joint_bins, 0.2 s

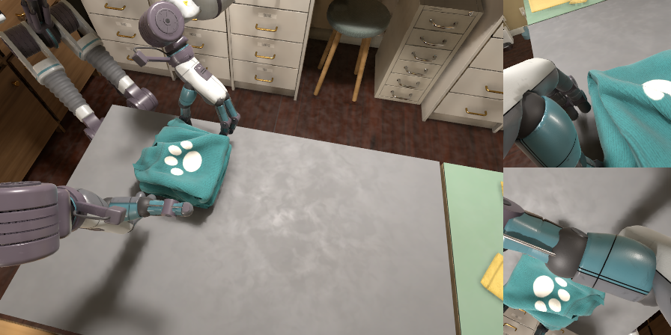R joints 113 49 -62 83 -67 103 -78, 752 -204 172, -45 82 -34, 15 -31 -94, 109, tips 154 1 39, 30 130 154, 6 130 155. L joints 133 38 -102 126 49 -80 125, 694 7 55, 12 -32 -94, -91 -41 2, 73, tips 21 -12 153, 30 -105 154, 6 -105 154. Torso joints 285. Base. Camera 1096 -282 694, -32 38 -87, 76 65 0

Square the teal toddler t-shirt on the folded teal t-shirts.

128 128 128 128 128 128 128 234 128 128 128 128 128 128 128 128 128 127 125 128 129 125 124 133 156 128 128 128 128 128 128 128 128 128 128 128 128 128
